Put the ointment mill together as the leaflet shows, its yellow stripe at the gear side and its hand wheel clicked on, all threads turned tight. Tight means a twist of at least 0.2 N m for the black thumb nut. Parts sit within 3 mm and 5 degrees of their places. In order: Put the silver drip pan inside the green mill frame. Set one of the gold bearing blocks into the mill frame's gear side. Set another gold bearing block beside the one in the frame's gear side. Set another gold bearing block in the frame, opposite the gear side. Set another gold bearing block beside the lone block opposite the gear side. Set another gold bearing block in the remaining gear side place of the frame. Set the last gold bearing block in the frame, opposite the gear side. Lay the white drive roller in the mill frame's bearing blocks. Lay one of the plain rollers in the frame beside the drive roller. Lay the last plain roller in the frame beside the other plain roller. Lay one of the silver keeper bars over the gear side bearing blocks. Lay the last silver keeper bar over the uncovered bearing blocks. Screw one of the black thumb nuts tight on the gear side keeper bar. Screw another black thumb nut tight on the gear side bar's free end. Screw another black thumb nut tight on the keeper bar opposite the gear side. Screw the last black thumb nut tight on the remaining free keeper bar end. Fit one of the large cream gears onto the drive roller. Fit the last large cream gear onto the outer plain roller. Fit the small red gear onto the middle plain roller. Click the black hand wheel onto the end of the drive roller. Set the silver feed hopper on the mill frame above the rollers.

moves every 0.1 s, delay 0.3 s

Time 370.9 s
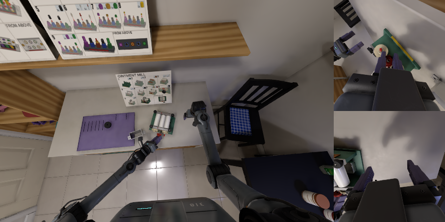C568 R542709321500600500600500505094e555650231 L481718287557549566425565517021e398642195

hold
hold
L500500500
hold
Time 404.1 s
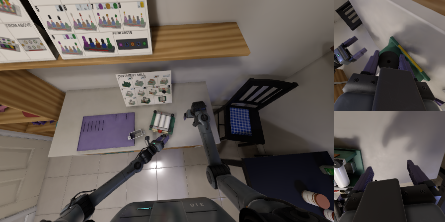C568 R542709320500600500600500505093e555650231 L492720288558549565426565518054e403645201

hold
hold
hold
hold
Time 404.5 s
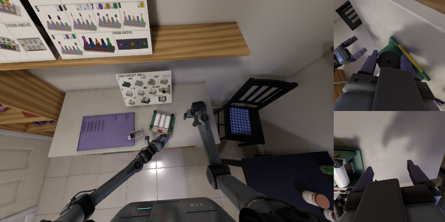C568 R542709321500600500600500505093e555650231 L492719288558549565426565518064e403645201

L496497493
L491493487
L489487484
L489481486
L487478494498498502500
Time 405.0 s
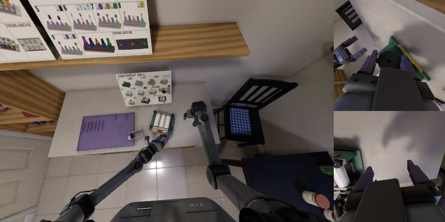C568 R542709321500600500600500505093e555650231 L492719287558549565426565518064e402644200

L482479502495494504506
L468486511490487508500e491493491
L452494515484481512500e493494493
L442497517480478513500e492495500
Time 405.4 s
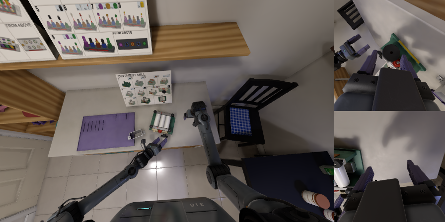C568 R542709320500600500600500505093e555650231 L486712282557551565425564516064e394640195

L438497518478476512500e494498506
L438496517476475510500e501503509
L442497515476473507500e518512506
L451499511478467504500
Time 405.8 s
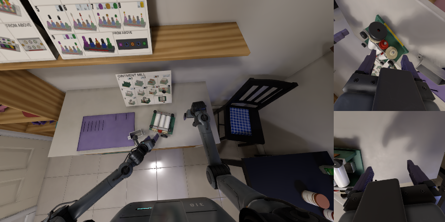C568 R542709320500600500600500505093e555650231 L467708287531572563416551483070e390637193

L464503506480461502500
L479508501484456499500
L489509499487453497500
L492510498489453495500
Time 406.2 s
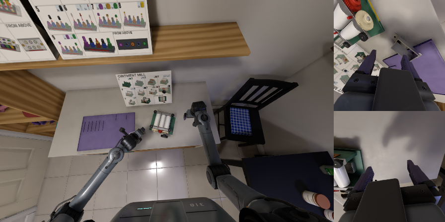C568 R542709321500600500600500505093e555650231 L442706294500592540429528435070e397642195

L495510499491455493500
L497511499493462494500
L498511499495471495500
L498513499498483497500
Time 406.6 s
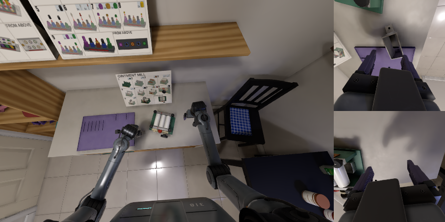C568 R542709321500600500600500505093e555650231 L435709294486598514489512401070e416649200

L500514500499494499500
L500510500500499500500
hold
hold
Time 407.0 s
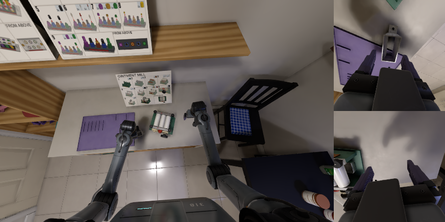C568 R542709321500600500600500505093e555650231 L434714293491600500534503406070e426651204

hold
L499507499500499500500
L499514498
L499516498500499499500
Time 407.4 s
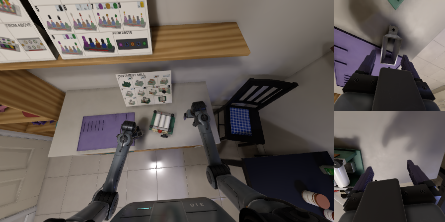C568 R542709320500600500600500505093e555650231 L434717293491600500535503406070e426651204

L499515499
L499514499
L499512500
L499507500
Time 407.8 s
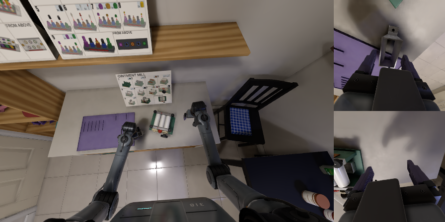C568 R542709320500600500600500505093e555650231 L433722293491600500536503407070e427651205

hold
hold
L500500500500500500497
L500500500500500500497
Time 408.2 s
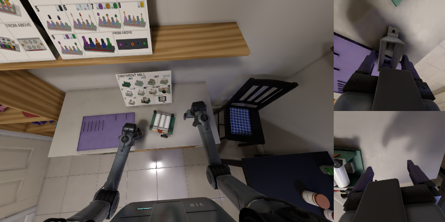C568 R542709321500600500600500505093e555650231 L433727293492600500536503407070e427651205

hold
L500500500500500500497
hold
L500500500500500500497
hold
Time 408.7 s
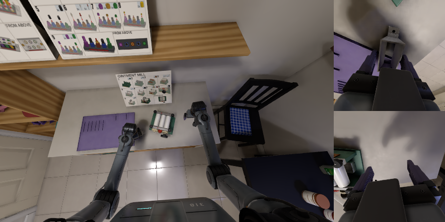C568 R542709321500600500600500505093e555650231 L433727293492600500536503407064e427651205

L500500500500500500497
hold
L500500500500500500497
hold
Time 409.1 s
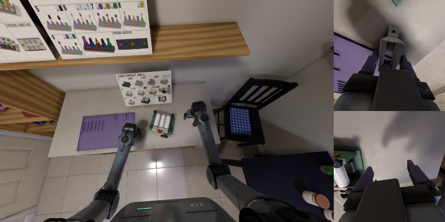C568 R542709321500600500600500505093e555650231 L433727293492600500536503407058e427651205

L500500500500500500497
hold
L500500500500500500497
hold
L500500500500500500497
L500500500500500500497
L500500500500500500497
L500500500500500500497
L500500500500500500497
L500500500500500500497
L500500500500500500497
L500500500500500500497e504500500
L500500500500500500497e508500501
L501500500500500500497e509500502
